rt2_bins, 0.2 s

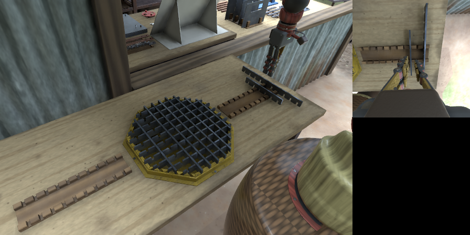R 546 -418 132, 0 -1 -100, 10 -100 1, 18. Base. Camera 13 376 662, 61 -38 -69, -50 -86 3

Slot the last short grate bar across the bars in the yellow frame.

0 128 128 115 128 128 128 220 128 128 128
